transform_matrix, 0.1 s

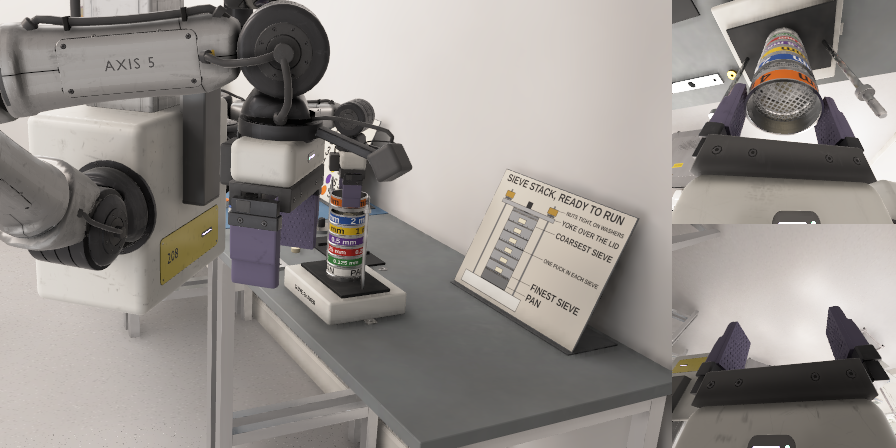R 386 -470 483, 0 0 -100, 0 -100 0, 94. L 199 573 246, 0 0 -100, 33 -94 0, 81. Base. Camera 600 -1109 721, -23 93 -30, 96 26 5
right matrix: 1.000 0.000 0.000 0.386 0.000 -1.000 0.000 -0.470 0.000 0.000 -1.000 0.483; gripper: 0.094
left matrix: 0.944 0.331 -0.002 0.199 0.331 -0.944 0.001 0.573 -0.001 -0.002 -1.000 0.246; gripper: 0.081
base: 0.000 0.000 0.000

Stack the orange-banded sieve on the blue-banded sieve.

left matrix: 0.944 0.331 -0.001 0.199 0.331 -0.944 0.002 0.573 0.000 -0.002 -1.000 0.236; gripper: 0.071
